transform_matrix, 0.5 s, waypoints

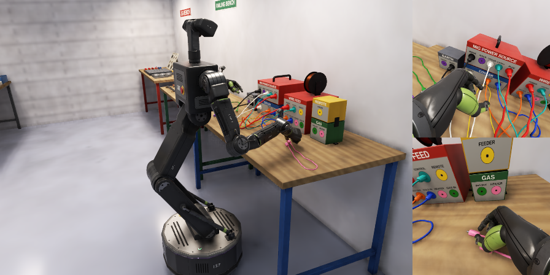R 505 -191 835, 16 65 -74, 97 -25 -1, 2, tips 16 34 122, 16 58 123, 6 44 73, -10 40 65, -21 39 59. L 457 353 1020, 42 -66 -62, -85 -53 0, 18, tips 15 -23 124, 15 -70 125, 6 -43 74, -10 -40 66, -22 -39 60. Base. Camera -480 -1549 1457, 31 89 -34, 94 -35 -5
right matrix: 0.193 0.967 0.164 0.505 0.713 -0.253 0.654 -0.191 0.674 -0.009 -0.739 0.835; gripper: 0.002; thumb: 0.016 0.034 0.122; index: 0.016 0.058 0.123; middle: 0.006 0.044 0.073; ring: -0.010 0.040 0.065; little: -0.021 0.039 0.059
left matrix: 0.332 -0.845 0.418 0.457 -0.526 -0.534 -0.661 0.353 0.783 0.000 -0.623 1.020; gripper: 0.018; thumb: 0.015 -0.023 0.124; index: 0.015 -0.070 0.125; middle: 0.006 -0.043 0.074; ring: -0.010 -0.040 0.066; little: -0.022 -0.039 0.060
base: 0.000 0.000 0.000

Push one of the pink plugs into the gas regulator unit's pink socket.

right matrix: 0.209 0.961 0.181 0.511 0.714 -0.276 0.643 -0.181 0.668 -0.005 -0.744 0.828; gripper: 0.014; thumb: 0.015 0.027 0.124; index: 0.014 0.067 0.125; middle: 0.006 0.044 0.074; ring: -0.010 0.041 0.066; little: -0.022 0.039 0.059
left matrix: 0.333 -0.845 0.418 0.457 -0.527 -0.534 -0.661 0.353 0.782 0.000 -0.623 1.020; index: 0.016 -0.070 0.126; little: -0.021 -0.039 0.060
